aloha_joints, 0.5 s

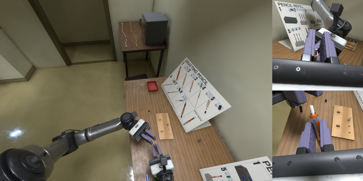R joints 72 20 -127 120 -37 -59 -85, 377 66 136, 58 78 -25, 81 -52 26, 12. L joints 4 31 -25 106 139 -62 -99, 379 106 200, -2 -94 34, -100 0 -8, 13. Torso joints 387. Base. Camera 216 51 751, 46 42 -78, 68 -74 0
[0.066, 0.535, -0.428, 1.850, 2.426, -1.086, -1.734, 0.14, 1.256, 0.343, -2.217, 2.091, -0.653, -1.024, -1.478, 0.13, 0.387, 0.000, 0.000, 0.000]

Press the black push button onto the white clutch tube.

[0.398, 0.811, -0.607, 1.846, 2.131, -1.025, -1.377, 0.22, 1.255, 0.344, -2.218, 2.090, -0.655, -1.024, -1.477, 0.00, 0.388, 0.000, 0.000, 0.000]
